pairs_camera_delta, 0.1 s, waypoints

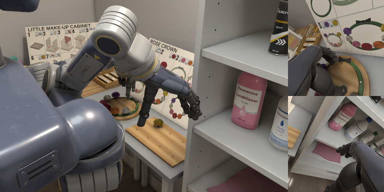R 49 45 633, 0 88 47, 92 -18 35, 96, tips 15 -12 123, 21 106 124, 4 106 125, -13 107 122, -28 104 102. L -64 -15 1258, -1 89 45, -13 44 -89, 62, tips 15 -8 125, 24 -85 125, 6 -85 125, -10 -40 66, -21 -39 59. Base. Camera 678, 0 -88 -48

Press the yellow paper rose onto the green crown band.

R: position x=+0 y=+0 z=+0 rotation rx=-0.2 ry=-0.3 rz=-0.2 thumb thumb_x=+0 thumb_y=+0 thumb_z=+0 | L: position x=+40 y=+23 z=-40 rotation rx=-0.6 ry=-1.3 rz=-0.6 grip=+1 thumb thumb_x=+0 thumb_y=+0 thumb_z=+0 index index_x=+0 index_y=+0 index_z=+0 middle middle_x=+0 middle_y=+0 middle_z=+0 ring ring_x=+0 ring_y=+0 ring_z=+0 little little_x=+0 little_y=+0 little_z=-1 | base forward=+0 left=+0 turn_left=+0.0
